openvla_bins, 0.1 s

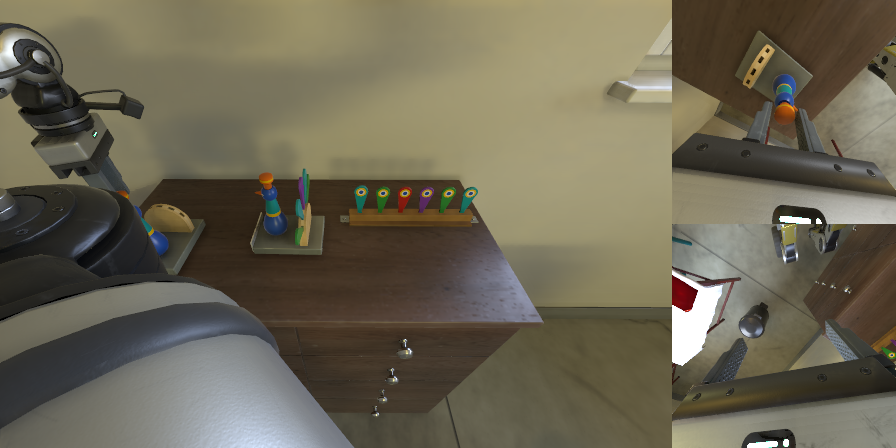R 308 103 31, 0 72 69, -71 -48 51, 110. L -379 -49 452, 0 72 69, 37 64 -67, 34. Base. Head 45 44. Camera 447, 0 -72 -69

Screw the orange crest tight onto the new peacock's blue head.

128 128 128 128 128 128 255 128 128 128 128 96 97 78 128 128 128 128 128
